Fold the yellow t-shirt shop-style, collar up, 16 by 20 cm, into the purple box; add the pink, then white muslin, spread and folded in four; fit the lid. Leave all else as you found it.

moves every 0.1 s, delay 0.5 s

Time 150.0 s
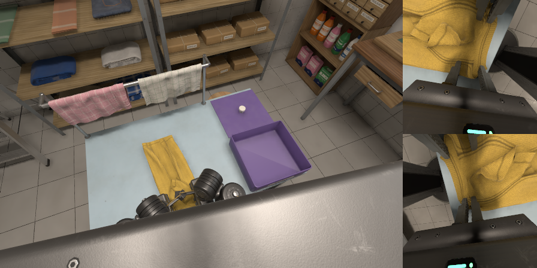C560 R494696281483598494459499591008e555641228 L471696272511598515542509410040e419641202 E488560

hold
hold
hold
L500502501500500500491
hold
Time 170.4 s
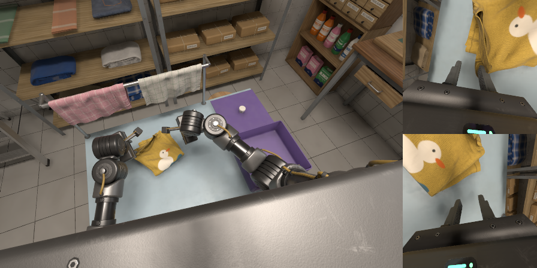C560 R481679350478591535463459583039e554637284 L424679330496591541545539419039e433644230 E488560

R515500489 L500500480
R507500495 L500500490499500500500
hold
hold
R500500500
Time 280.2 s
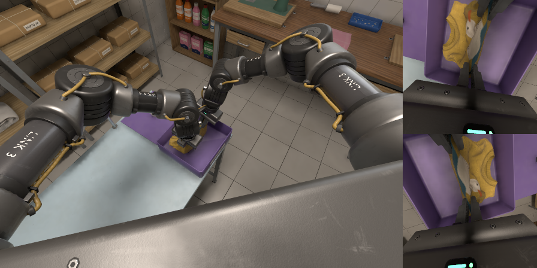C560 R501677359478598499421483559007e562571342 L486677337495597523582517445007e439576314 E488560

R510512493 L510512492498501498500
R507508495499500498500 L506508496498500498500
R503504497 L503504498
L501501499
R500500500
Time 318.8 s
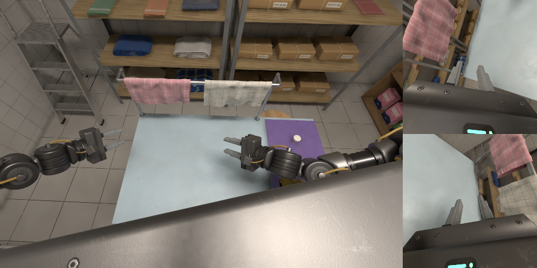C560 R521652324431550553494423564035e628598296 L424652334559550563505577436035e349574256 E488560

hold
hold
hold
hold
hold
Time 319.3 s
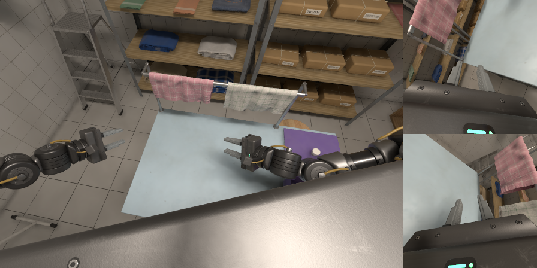C560 R521652324432550553494423564035e629598294 L424653334559549563505577436035e350574258 E488560

R500501500 L500501500
R500506500e500506500 L500506500e500506500
R500514500e500515500 L500514500e500515500
R500523500e500523500 L500523500e500523500
R500528500e499526500 L500528500e501527500
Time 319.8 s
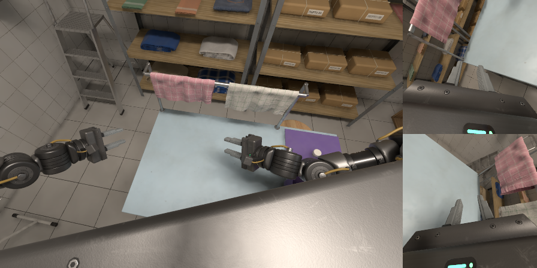C560 R521652324431550553494423564035e629598294 L424652334559550563505577436035e350574259 E488560

R500529500e499526499 L500529500e501527501
R500525500e499524499 L500525500e501524501
R500521500e500522500 L500521500e500522500
R500517500e501520501 L500517500e499519499
R500511500e502514501 L500511500e498513499
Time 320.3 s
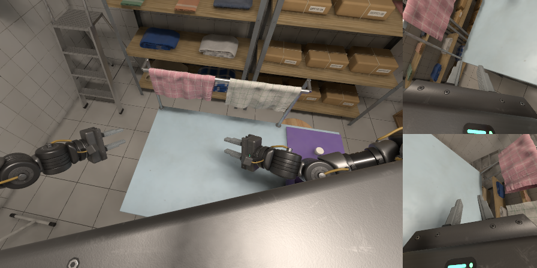C560 R521653324431550553494423564035e629598294 L424653334559550563505576436035e350575259 E488560

hold
hold
hold
hold
hold
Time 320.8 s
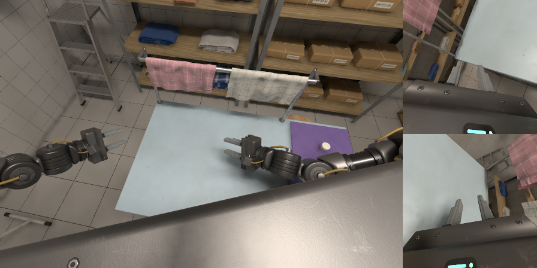C560 R521653324431550553494423564035e629598294 L424653334559550563505576436035e350574259 E488560

R500500500503500499500 L500500501503501501500
R500499501507500497500 L500499501507501503500
R501499501512501495500 L500498502512502505500
R501499502515501494500 L500497503515503505500
R502499502516501493500 L500498504517503506500
R501498504517501493500 L500498504518503506500
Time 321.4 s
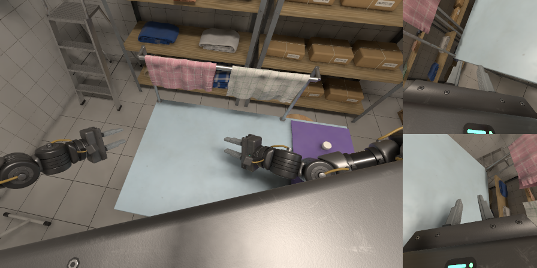C560 R521653324431550553494423564035e629598294 L424652334559549563504577436035e350574259 E488560

R501498504517502492500 L501498504518503506500
R501498504517502492500 L501498504517503506500
R501498503517501493500 L501497505517503506500
R501498504517501493500 L501497505517503506500e507513504
R501497504516501493500 L502497505517503506500
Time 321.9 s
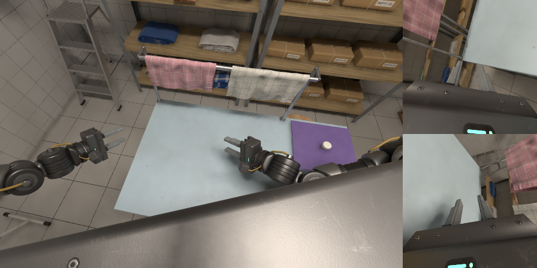C560 R522652325436543564486412545035e626607288 L424651336558539571495589455035e351580257 E488560

R501497504516501493500e489512494 L501498505517502506500
R501497504517501493500 L502497505517503506500
R500497504517501493500 L502497505517503506500
R500497505516501493500 L502496506517503507500
R500496505516501493500 L502497506517503506500
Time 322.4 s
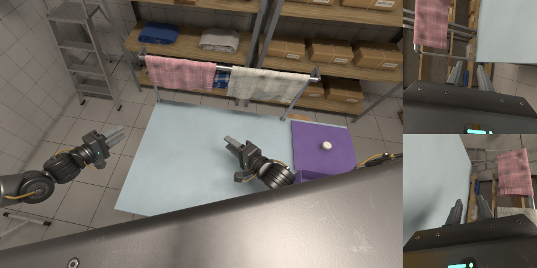C560 R522651327443530576475405518035e621616281 L425650338560523577483597484035e354587258 E488560

R500496505516501493500e492509491 L502496507517503506500
R501497505516501493500e494510488 L502498506517503506500
R500496506516501493500e493509491 L502497507517502506500
R500496506517501493500 L503497507517503506500
R500495507517501493500e493506495 L503495508517503506500
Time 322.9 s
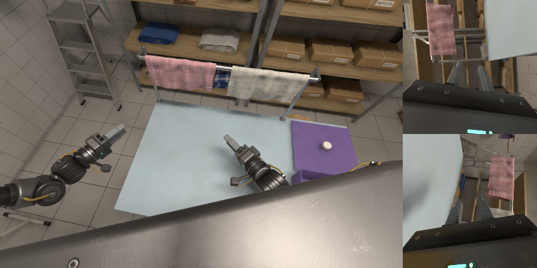C560 R522649329446514583463407492035e616621279 L426648341562506578472595515035e359594260 E488560

R500496507516501493500e494507492 L503497509517503506500
R500496507516501493500 L503496510517503506500
R499495508516501493500 L504496511517503506500
R499494510516501493500 L504495513517502506500
R498494512516501493500e492504502 L505496514517503506500
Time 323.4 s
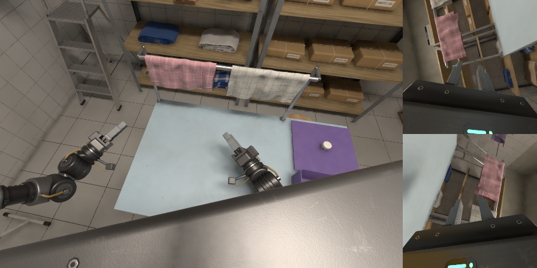C560 R522647332448496586452419467035e613625275 L427647344567490574464583543035e366602263 E488560

R498494514517501493500e492504500 L505495516517503506500
R498493515516501493500 L506495518517503506500e541525509
R498491519516501493500 L508494523517502506500e547523513
R497490523515500493500 L508494528516502506500
R495490527512500495500 L508493531512502505500
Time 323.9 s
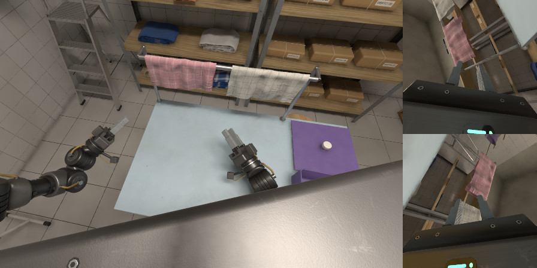C560 R522644337448478583442438447035e609627275 L429645350572476565459561567035e378611267 E488560

R494489529509501496500 L509492532508501503500
R491488529505501498500 L513490531505501502500
R487487528502500499500 L517489528
R483486527 L523488523
R481486525 L527488518
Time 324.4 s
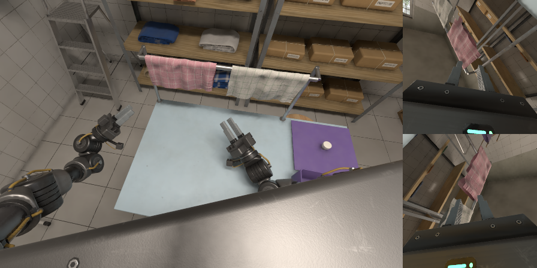C560 R521640346445463575435463434035e604628281 L432642361578467553458535584035e402621276 E488560

R484489519 L523490513
R489492513 L515493508
R495496506 L507496504
hold
hold
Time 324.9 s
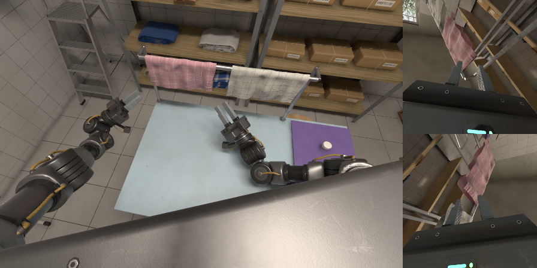C560 R514634360445459573434469432035e598627289 L441637375580466550458529586035e413615287 E488560

R500500500
hold
hold
hold
hold
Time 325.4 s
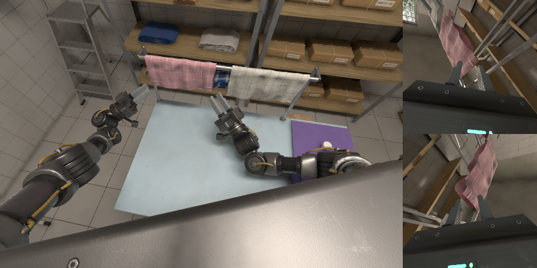C560 R511631365445459573434468432035e596626292 L447634378580466550458529586035e415615289 E488560

R500500501 L501500502
R500500503 L502500504
R500499506 L503500506
R500499507 L504500507
R499499507 L504499508
R498499507 L505499508
R497498507 L506499507e503496504
R496498506 L508498505e500498502
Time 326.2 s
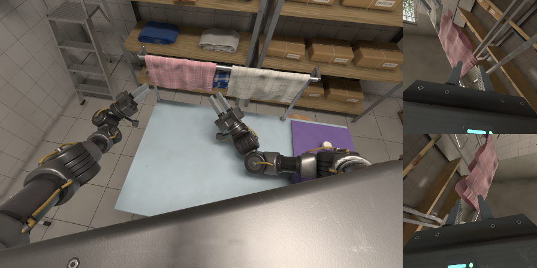C560 R511631366445459573434469432035e596626292 L448634379580466550458529586035e416614290 E488560

R494497504 L508498503e498500499
R492496503 L508497500
R492495502 L508496499
R492495501 L509496498
R492495501 L509495498
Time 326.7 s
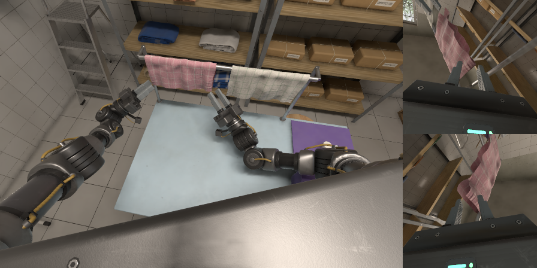C560 R510630370445459573434469432035e594626294 L450634383580466550458529586035e418612292 E488560

R492495502 L509496499
R493495504 L507496502
R495496506 L507496504
R497497506 L505497504
R498498505 L504499503
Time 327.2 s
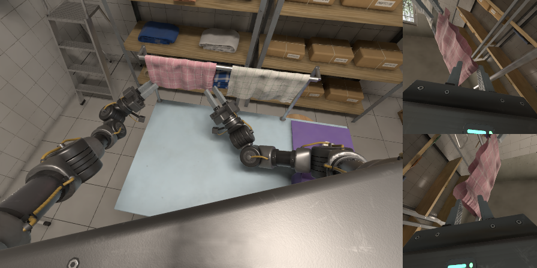C560 R506628371445459573434469432035e592626296 L455632382580466550458529586035e416613291 E488560

hold
hold
hold
hold
hold
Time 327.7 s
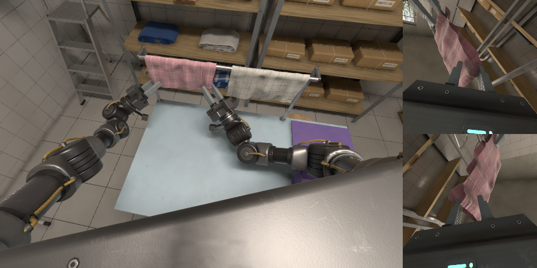C560 R503627374445459573434469432035e590626298 L458631384580466550458529586035e418612292 E488560

hold
L498500500
L496501501
L494501501
L494501502
L494502501
L495502502
L495502501
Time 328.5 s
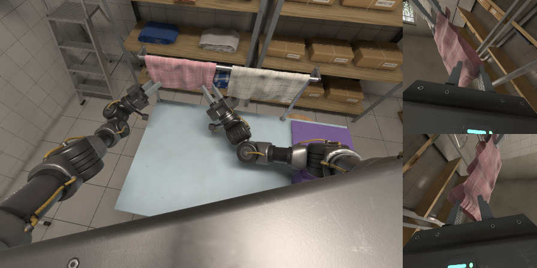C560 R503626374445459573434468432035e590626298 L458631384580466550458529586035e418612292 E488560

L495501501
hold
hold
L501499501
L504498501e497501499
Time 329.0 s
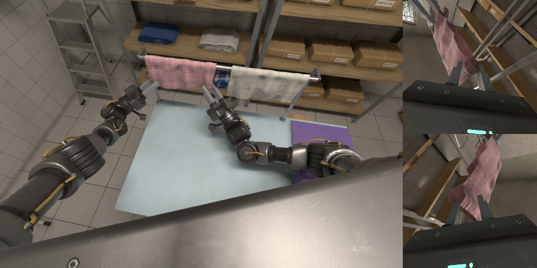C560 R503626374445459573434469432035e590626298 L455632385580466550458529586035e419611293 E488560

L506497501e493502497
L506497500e492502496
L505497500e494502497
L505497499e496501498
L506498500e497501498
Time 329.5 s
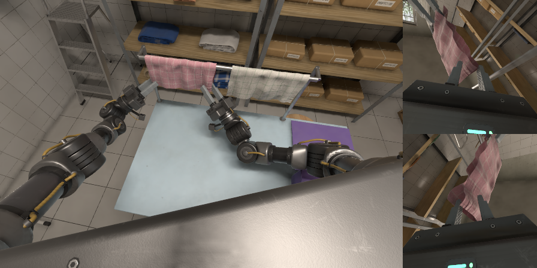C560 R503626374445459573434469432035e590626298 L454632385580466550458529586035e419611294 E488560

L506497500
hold
hold
hold
hold
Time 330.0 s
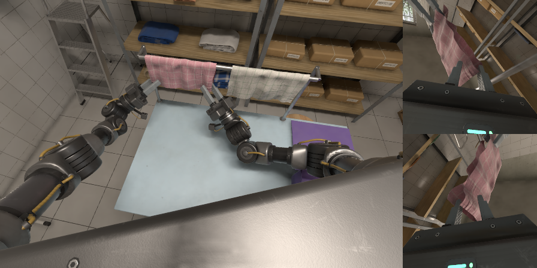C560 R503626374445459573434469432035e590625298 L457630385580466550458529586035e416611292 E488560

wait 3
R500500500500500500491 L500500500500500500492
hold
R500500499500500500484 L501499499500500500490
L501499498500500500490
R499500499500500500491 L501500498500500500490
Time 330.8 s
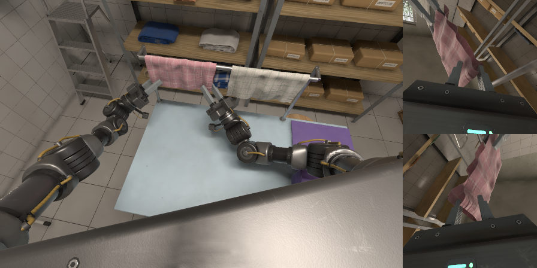C560 R503626374445459573434468432035e590626298 L458630385580466550458529586035e415612292 E488560

L500500498500500500492
R499499499500500500495 L501499499500500500493
L501499499
L501499499500500500495
hold
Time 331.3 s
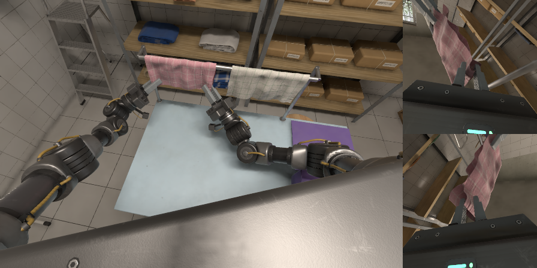C560 R503627374445459573434468432011e590626298 L458630385580466550458529586015e414612291 E488560

hold
R500500500
hold
L500500499
hold
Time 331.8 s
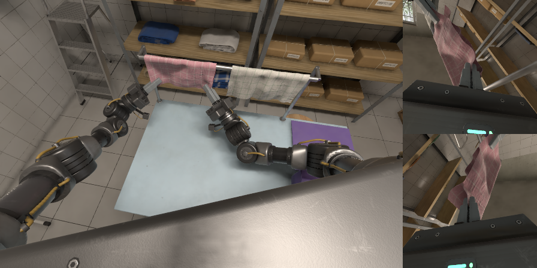C560 R503626373445460573434468432002e590626298 L459629384580466550458529586002e413612291 E488560

hold
hold
hold
hold
hold
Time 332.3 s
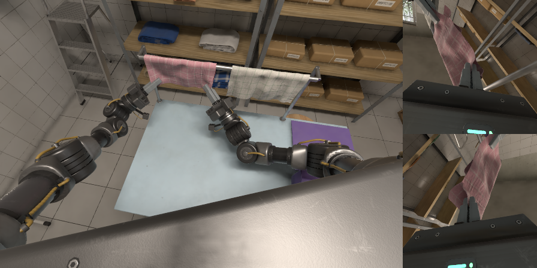C560 R503626373445459573434468432002e590626298 L459630384580466550458529586002e413612291 E488560

hold
hold
R500501497499499501500 L499501497499501499500
R499502494497498503500 L499501493497502497500
R498504490495496505500 L498502489494504496500
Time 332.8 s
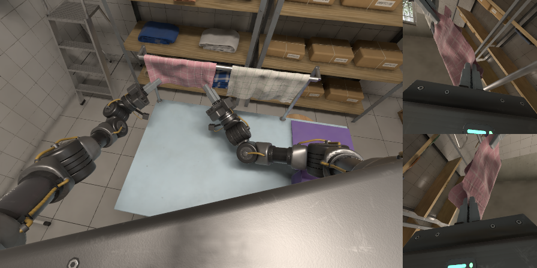C560 R503626373445459573434468432002e590626298 L459630384580466550458529586002e413612291 E488560

R497504487494495506500 L497503486492505495500
R498505486494495506500 L496503485491506495500
R498505486494495506500e504501495 L497503484491506495500
R498506486493494507500e504501495 L497503484491506495500
R497505486493494507500e503502495 L497504484491506495500
R497505485493494507500 L497503485491506495500
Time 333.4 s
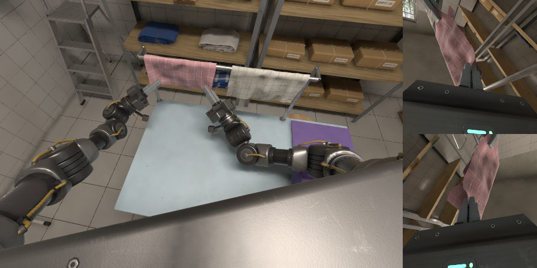C560 R502628371444460573438462431002e591627296 L458630381580466549462535586002e408613288 E488560

R498505486493495506500 L497502485492506495500
R498505486493495506500 L497503484492506494500
R498505486494495507500 L497503484491506494500
R498505486494494507500 L497504485491506495500
R498505486493494507500 L497503485491506495500
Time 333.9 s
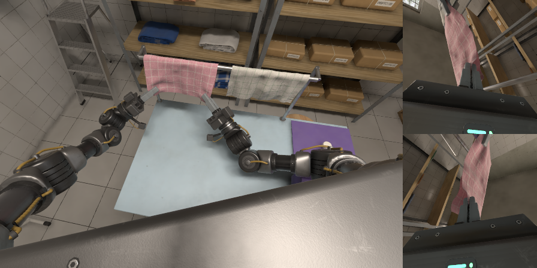C560 R501630364442462572450447431002e593628293 L456632373582466547475552582002e399614282 E488560

R497505486493494506500 L497503484491506495500
R497505486494495506500 L497503485492505495500
R498504489495496505500 L497502488494504496500
R499503492496497504500 L499501492495503497500
L499501496
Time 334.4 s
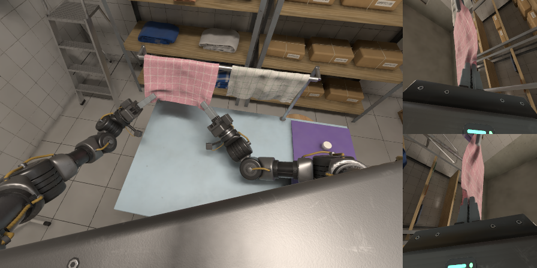C560 R500633356439464570463434434002e594629289 L455634366583466543488565575002e393616277 E488560

hold
hold
hold
hold
hold
